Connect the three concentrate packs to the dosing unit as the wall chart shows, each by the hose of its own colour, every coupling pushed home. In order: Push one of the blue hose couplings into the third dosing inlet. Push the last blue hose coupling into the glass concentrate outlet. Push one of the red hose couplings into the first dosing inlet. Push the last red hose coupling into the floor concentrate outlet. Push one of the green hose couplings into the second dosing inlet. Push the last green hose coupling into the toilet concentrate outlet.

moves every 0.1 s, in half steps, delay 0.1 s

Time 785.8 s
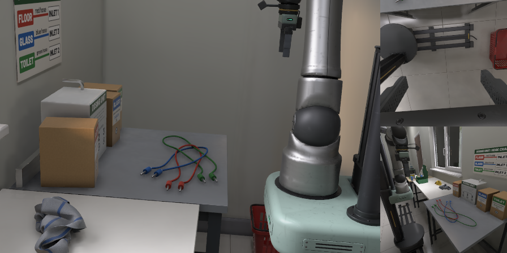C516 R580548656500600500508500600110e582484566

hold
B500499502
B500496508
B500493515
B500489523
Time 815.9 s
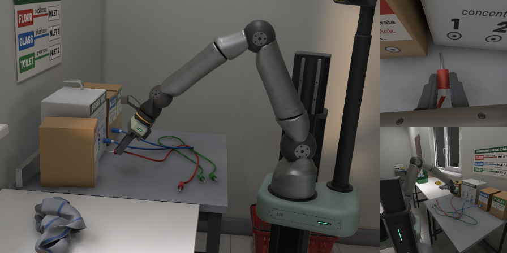C516 R445633630443582495493501600016e552532624

R479512509503518500500
R491506505
R498504501500502500500
hold
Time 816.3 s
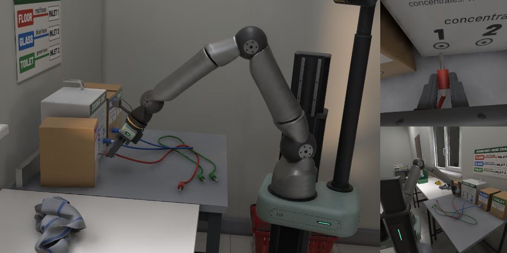C516 R440636633443582505508500600016e546536617

hold
R497500500
R492502499500502500500
R486502501
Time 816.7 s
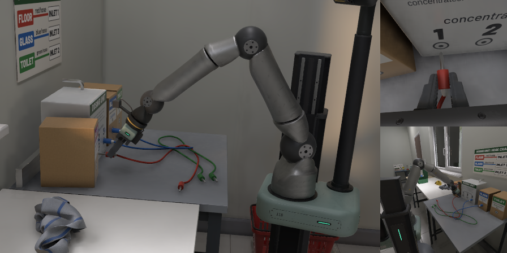C516 R440636633442582505508500600016e546536616

R480500500
R476500501
R476500501
R476500501
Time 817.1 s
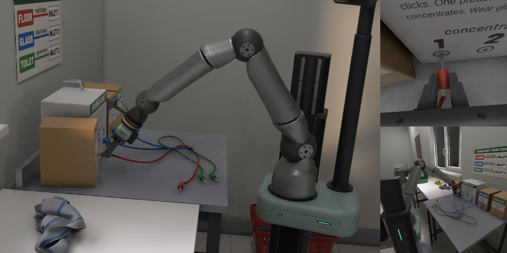C516 R436637633443582505509500600016e543538616

R476500501
R473500501
R473500501
R468500502
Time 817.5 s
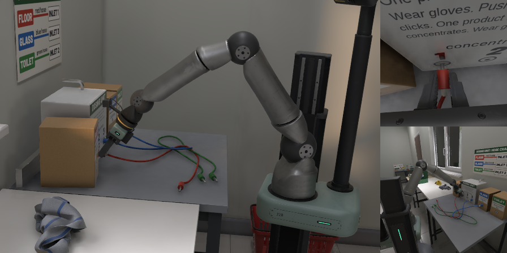C516 R432637633444582505509500600016e540540615

R476500501
hold
hold
R493500501
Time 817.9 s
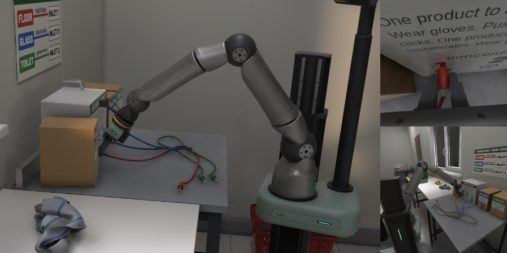C516 R430637633444583505509500600016e538541615

R502500499
hold
R503500500
hold
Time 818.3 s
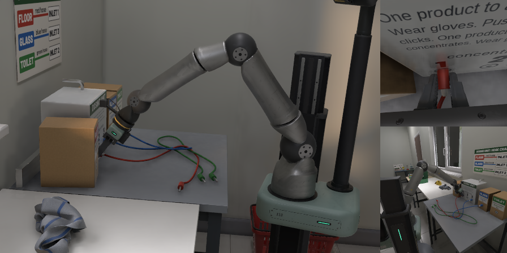C516 R430637633443582506509500600016e539541615

hold
R503500500499500498518
hold
R502498499500500500500
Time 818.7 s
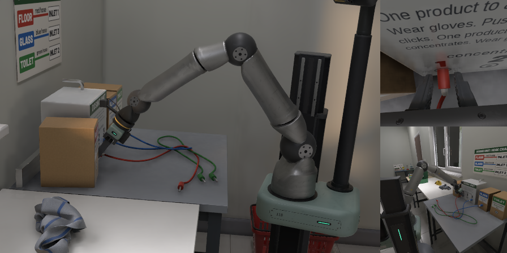C516 R430637634443582505509500600034e539541616

hold
R503496500
R507488499500498500500
R516476495500488500500
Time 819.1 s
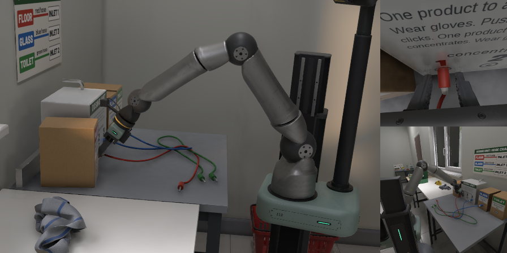C516 R430636633443582505509500600034e539540615

R527464489500476500500
R540462484500464500500
R556470477500454500500
R567482473499448498500
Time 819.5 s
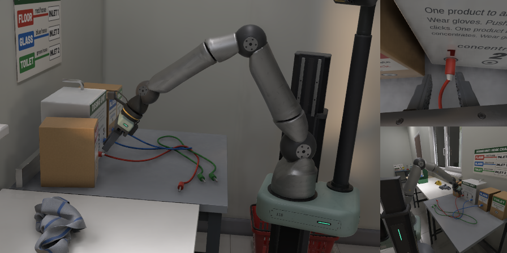C516 R439628630443582490482499598034e550533626

R577494468499446498500
R579500468500446500500
R582502469500446500500
R584504468499446498500
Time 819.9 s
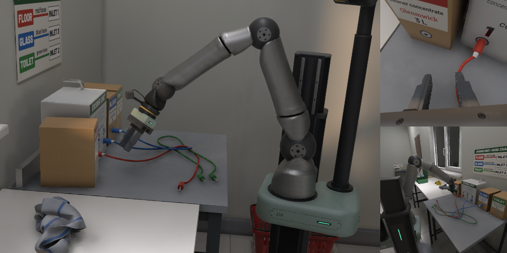C516 R457627622452582469445499583034e560529634

R583506470499446498500
R586506471499446498500
R586504471499446498500
R586508471499446498500
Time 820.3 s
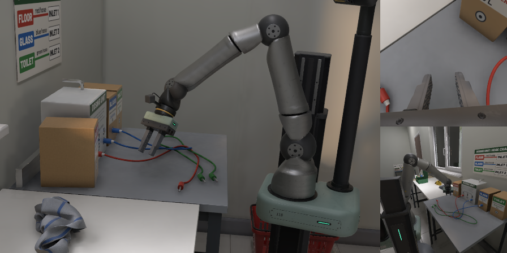C516 R473628616466582454419499559034e565527635

R587512472499448498500
R587518472500452497500
R584522475500458497500
R571522480499466498500
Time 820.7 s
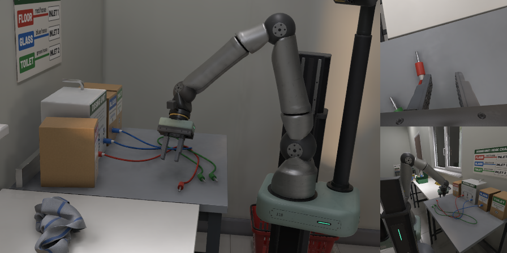C516 R492631610486582445403500524034e570526634

R549516487500478500500
R527510492500488500500
hold
hold
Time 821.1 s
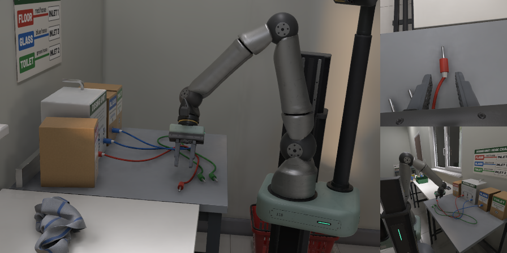C516 R501634607494582443400499510034e572525633

R500500500
hold
R499508496
R498520484
R496536472e471508512
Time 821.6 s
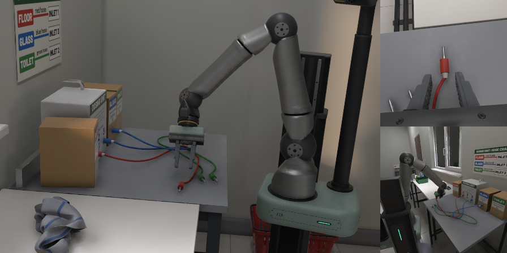C516 R501636606494582443400500510034e570526633

R496548465e460514516
R495548471502502499500
R498536478
R500520490500500500500
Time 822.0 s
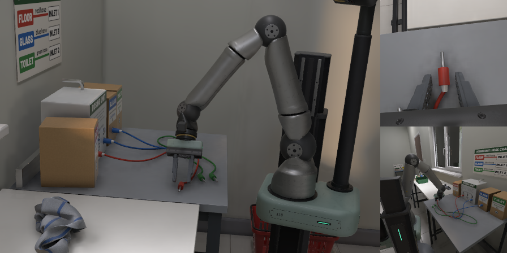C516 R500645600495582443401501510034e564528635

R500508497
hold
hold
R500500500500500500466
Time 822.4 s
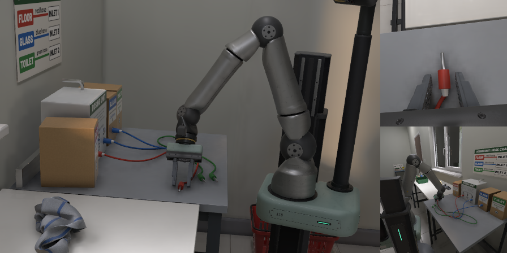C516 R500647599494582443401500510034e561529636

hold
hold
hold
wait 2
R496490501500504500500
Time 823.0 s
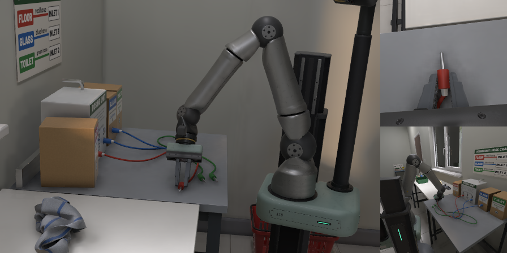C516 R500647599495582443401500510016e561529636

R493478501500508500500
R484462502500518500500
R472450504500532500500
R462446504500544500500
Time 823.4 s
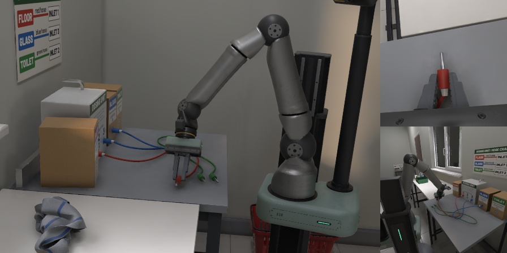C516 R497641599488582444402500521016e566527634

R451448505500552500500
R437460511500554500500
R426476512498554501500
R419490513500554503500
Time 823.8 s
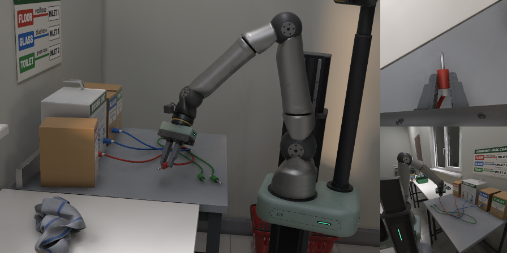C516 R485631601468582453418501557016e574525630

R414496514501554502500
R413500515500556500500
R415502515500554500500
R423510512503552500500
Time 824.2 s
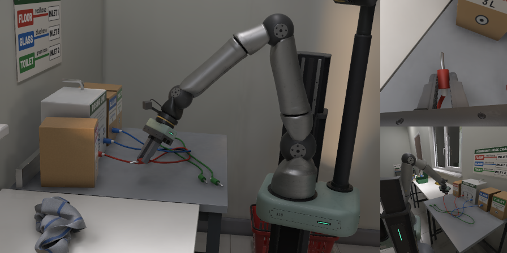C516 R464630605450582472453501588016e565527628

R429518507503548500500
R437524504501544502500
R447526503501538502500
R463522501501528502500
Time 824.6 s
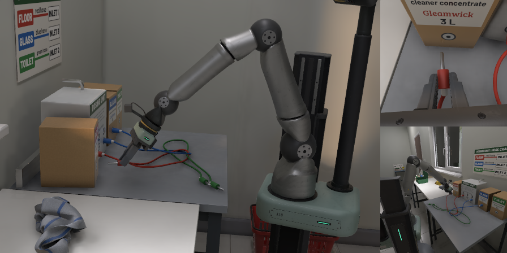C516 R452634607444582489481500598016e557530620

R476514501501520502500
R488506501
hold
hold
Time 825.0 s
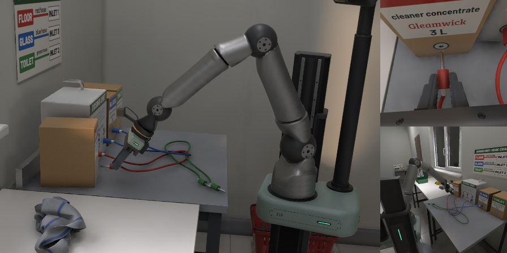C516 R447636607443582496493500600016e553533611

hold
R496502498
R492504496
R485504497
R480502498
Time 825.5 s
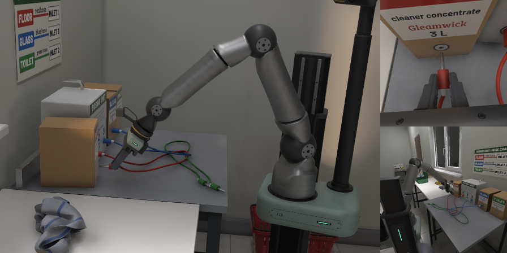C516 R446637606443582496493500600016e552534611

R476500498
R476498498
R476500498
R472498497
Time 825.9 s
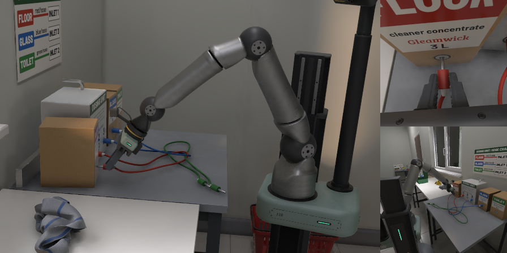C516 R442637606443582496493500600016e548536610

R468500497
R466500496
R462500497
R464500496
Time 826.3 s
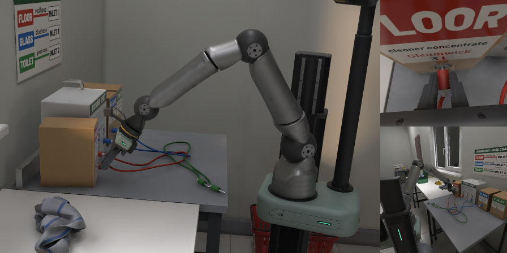C516 R438637606444583496493500600016e545538609

R464500496
R462500497
R468500497
R470500498
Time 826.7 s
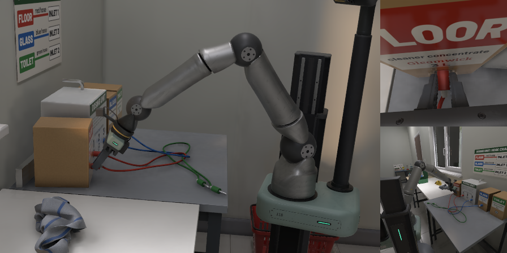C516 R432637605444583496493500600016e541540608

R475500497
R480500498
hold
hold
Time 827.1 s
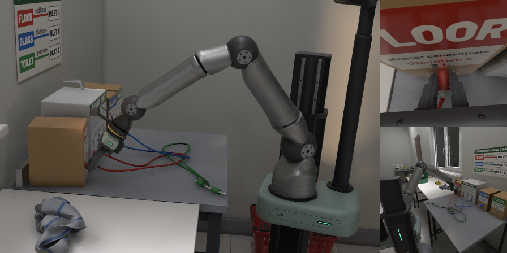C516 R428637605444583496493500600016e539542608

R493500498
R500500500
R503500500
hold
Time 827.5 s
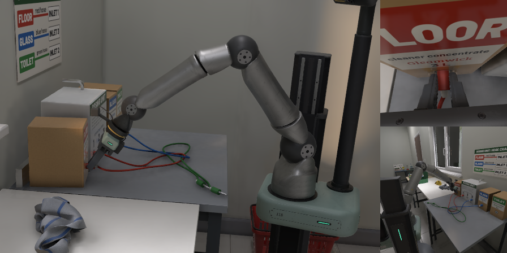C516 R428637605443582496493500600016e539542608

hold
R503500500500500500518
hold
hold
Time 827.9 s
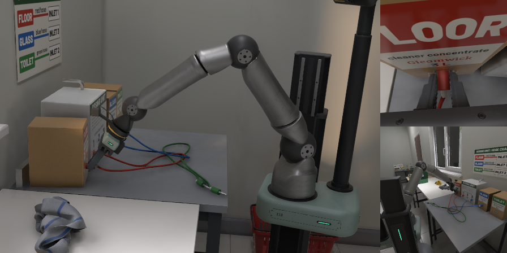C516 R428637605443582496493500600031e539542608

hold
R502496499
R507488499500498500500
R516476498500488500500
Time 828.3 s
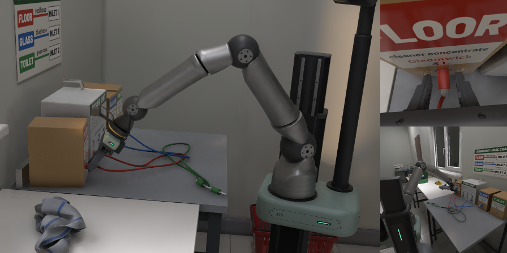C516 R429636605443582496493500600034e540541608

R525464496500476500500
R535462496499464498500
R547468491499452498500
R555478493500446500500
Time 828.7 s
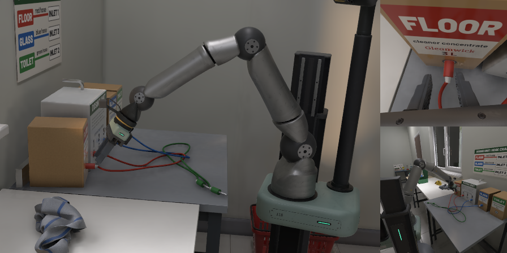C516 R436629604445582484471500596034e545536617

R565490490500444500500
R571498490500444500500
R574502491499444498500
R575504492499444498500
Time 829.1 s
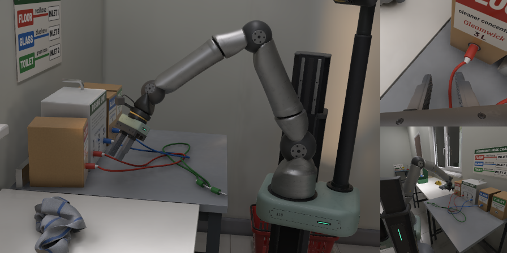C516 R450627602456582463435499576034e552532631

R575504492499444498500
R576502494499444498500
R576504494499444498500
R576504497500444500500
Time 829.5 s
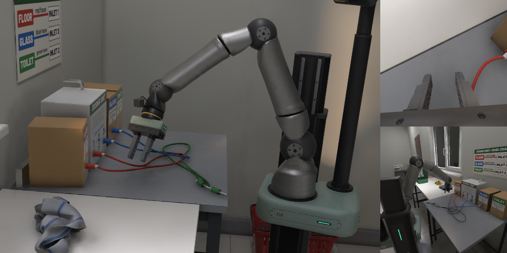C516 R467627600476582448409499542034e557531637

R576504497500446500500
R578502495500444497500
R577504498500444497500
R577504498499446498500
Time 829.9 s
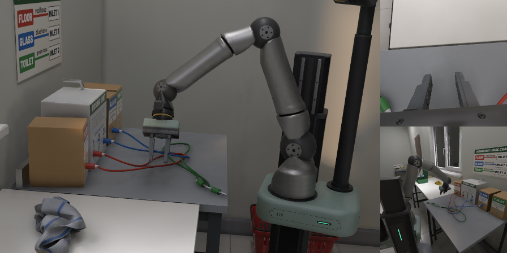C516 R484628599499582443400499501034e559530638

R578504500499446498500
R581508500502444499500
R587514501502444499500
R590518501500448500500
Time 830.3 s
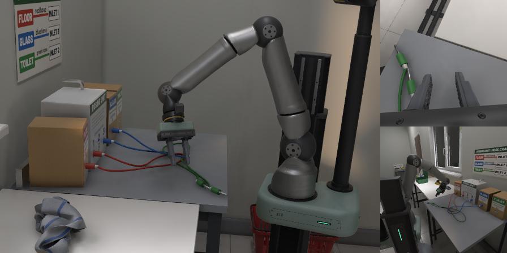C516 R502629598522582448408499460034e561529638

R588520502500452500500
R575518502500460497500
R551512501502472499500
R528508501500484500500
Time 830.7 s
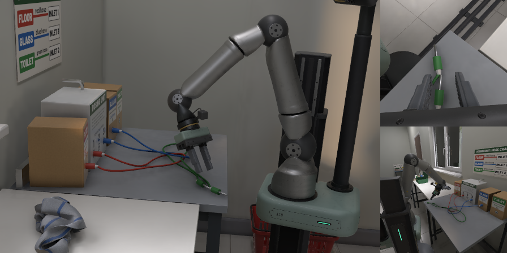C516 R519633598539582458427500432034e565528635

hold
R501500502
hold
hold
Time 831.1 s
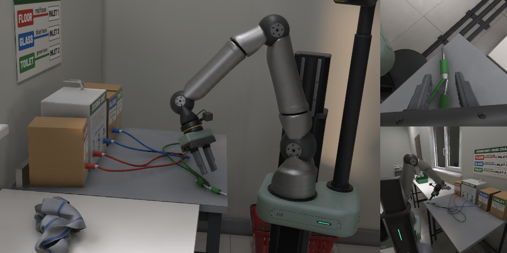C516 R522634598540582460430500429034e566527634

R508512491e493502508
R520528480502500499500e489504506
R526542475
R523550474
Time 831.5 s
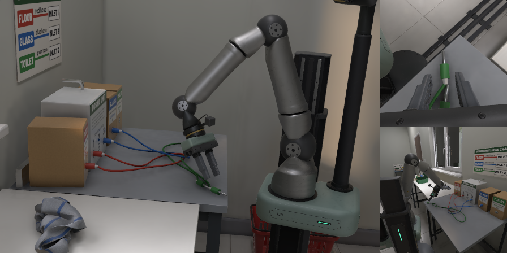C516 R524638595541582460430500429034e565528635

R515544486
R506532495
R502516499
hold
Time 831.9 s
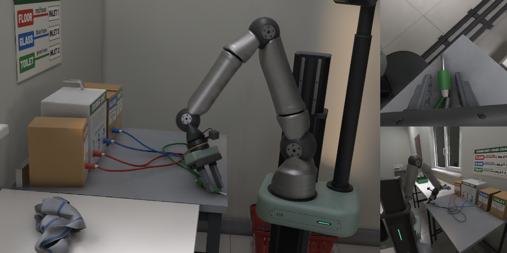C516 R527647593541582460430501429034e559530636

hold
R500498500500498500466
hold
R500500500500500500500
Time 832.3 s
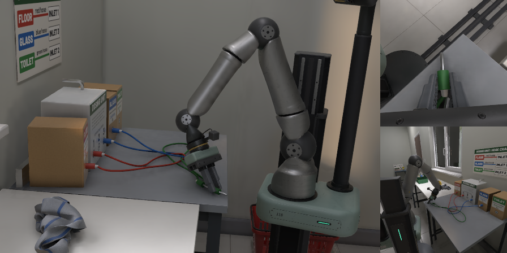C516 R527647593541582461430500428016e558530637

hold
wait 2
R498490501500502500500
R494478502500508500500
R485464507500520500500
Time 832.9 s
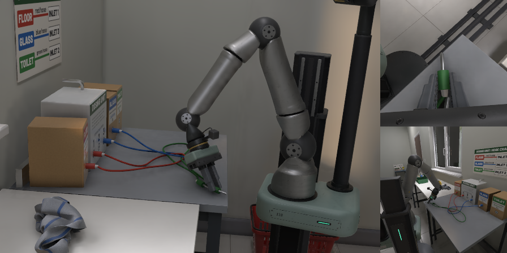C516 R527644593540582460428500430016e561529636

R476452511500532500500
R467446516500544500500
R458448520500552500500
R449462529499554498500
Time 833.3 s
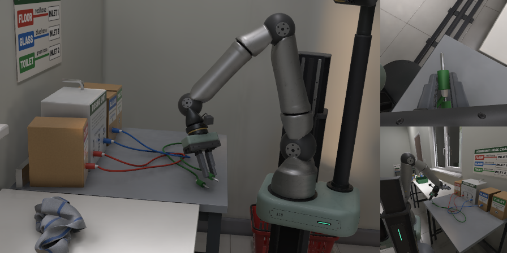C516 R521635596528582451412500452016e570526633

R440476537500554500500
R431490541498554501500
R427496547498554501500
R424500549500554500500
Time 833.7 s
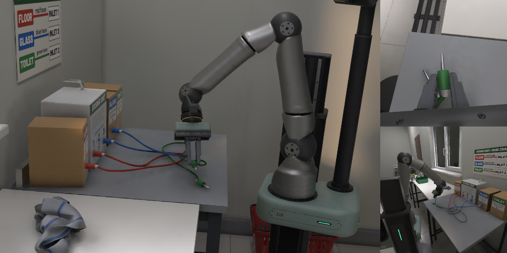C516 R507630604505582443400500492016e574525633

R426500548501554502500
R425500551501554502500
R427500552500554500500
R427500552500554500500e488504517
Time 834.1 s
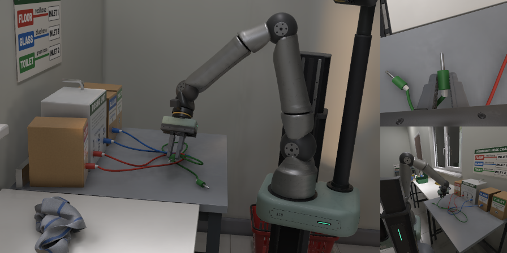C516 R491630616481582445406501533016e572526636

R427500552501554502500e490506516
R428500554503554500500e487506510
R428500554503554500500
R426500555501556502500
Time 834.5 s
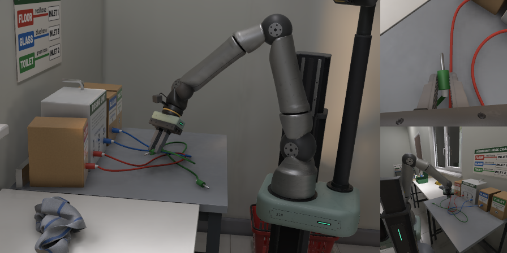C516 R474630628461582458427501569016e569527639

R428498554501554502500
R429500553500554500500
R433502550500554500500
R435510543501550502500
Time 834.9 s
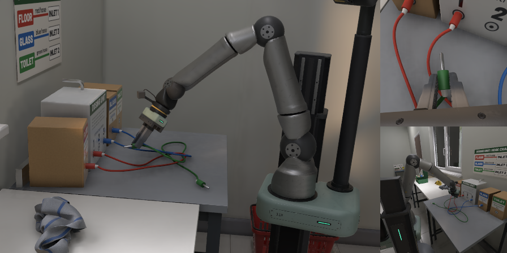C516 R459630641447582478462501593016e563529640

R439518535503546500500
R444524529503544500500
R450526521501538502500
R464520513500528500500
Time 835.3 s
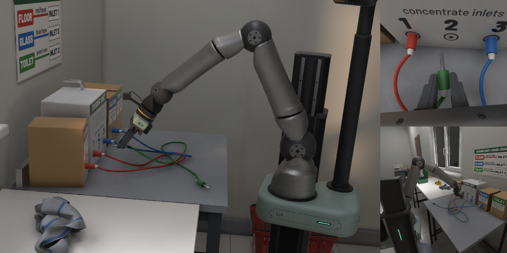C516 R444635649443582499499500600016e550534634

R478514507502518499500
R490506503
R498502501500502500500
hold
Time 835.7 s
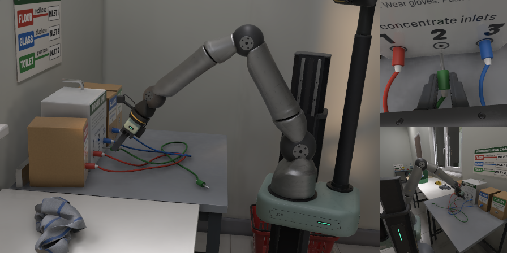C516 R441637650443582505508500600016e546536630

hold
R494500499501500502500
R490498497501502502500
R484500500
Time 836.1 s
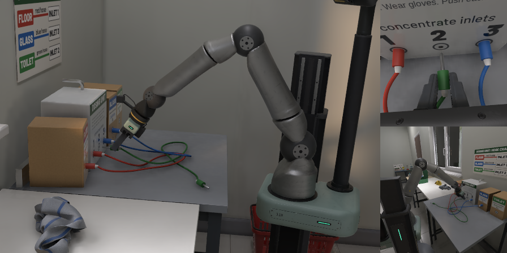C516 R441637650443582505508500600016e546536630

R480500500
R477500503
R476500501
R476500501
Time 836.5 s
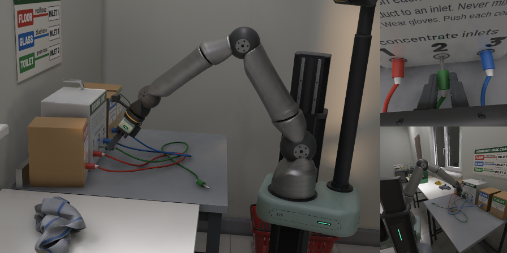C516 R436637651443582505509499600016e543538629

R476500501
R473500501500500503500
R473500501
R470500501
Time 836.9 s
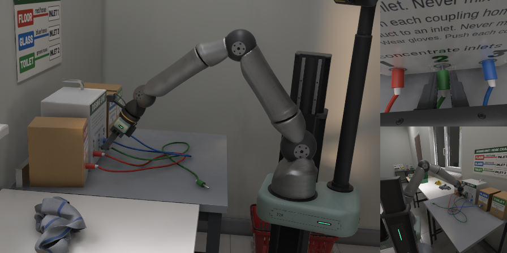C516 R432636651443582505509500600016e540540629

R477500500
hold
hold
R492500499
